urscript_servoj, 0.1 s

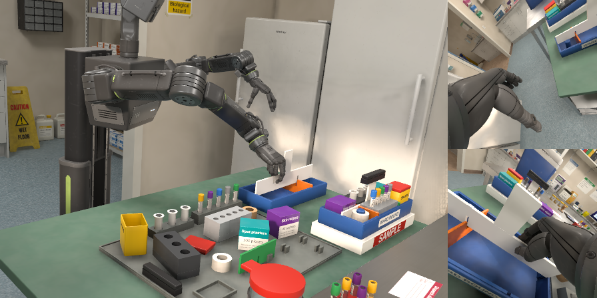R joints 101 11 -123 86 54 -67 120, 625 -37 75, 19 6 -98, 88 -45 14, 0, tips 13 33 103, 20 44 105, 5 44 106, -9 36 47, -18 36 43. L joints 132 87 -117 123 78 -72 38, 456 360 229, 0 0 -100, -100 0 0, 81, tips 13 10 103, 18 -89 104, 3 -90 105, -11 -90 102, -24 -88 86. Torso joints 725. Base. Camera 856 -1456 552, -27 92 -27, 95 31 9
servoj([1.7659, 0.1940, -2.1441, 1.4983, 0.9430, -1.1734, 2.1031]) # right
rq_move(255) # right
set_thumb([0.013, 0.033, 0.103]) # right
set_index([0.020, 0.044, 0.105]) # right
set_middle([0.005, 0.044, 0.106]) # right
set_ring([-0.009, 0.036, 0.047]) # right
set_little([-0.018, 0.036, 0.043]) # right
servoj([2.3049, 1.5175, -2.0371, 2.1423, 1.3627, -1.2518, 0.6575]) # left
rq_move(0) # left
set_thumb([0.013, 0.010, 0.103]) # left
set_index([0.018, -0.089, 0.104]) # left
set_middle([0.003, -0.090, 0.105]) # left
set_ring([-0.011, -0.090, 0.102]) # left
set_little([-0.024, -0.088, 0.086]) # left
set_torso([0.725])
set_base([0.000, 0.000, 0.0000])

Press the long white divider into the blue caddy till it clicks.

servoj([1.7509, 0.1960, -2.1301, 1.4874, 0.9421, -1.1846, 2.0800]) # right
set_thumb([0.017, 0.067, 0.082]) # right
set_index([0.015, 0.023, 0.093]) # right
set_middle([0.003, 0.024, 0.092]) # right
set_ring([-0.009, 0.035, 0.047]) # right
servoj([2.3047, 1.5178, -2.0373, 2.1436, 1.3618, -1.2516, 0.6586]) # left
